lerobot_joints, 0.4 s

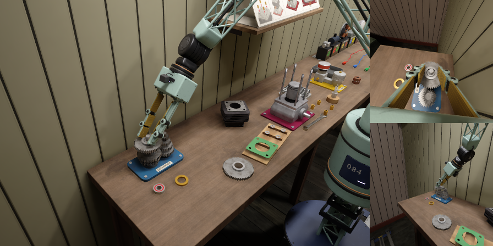R joints 45 39 103 75 28 70, 790 -546 1066, 64 0 -77, -1 -100 0, 46. Torso joints 156. Base. Camera 1248 126 1680, -56 -60 -57, -73 68 1
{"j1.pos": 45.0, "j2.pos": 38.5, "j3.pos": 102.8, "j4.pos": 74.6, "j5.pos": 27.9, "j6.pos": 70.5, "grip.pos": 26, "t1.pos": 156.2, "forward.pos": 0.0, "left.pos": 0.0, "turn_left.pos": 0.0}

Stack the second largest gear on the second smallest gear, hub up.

{"j1.pos": 45.0, "j2.pos": 40.4, "j3.pos": 103.7, "j4.pos": 80.0, "j5.pos": 27.1, "j6.pos": 64.4, "grip.pos": 21, "t1.pos": 156.4, "forward.pos": 0.0, "left.pos": 0.0, "turn_left.pos": 0.0}
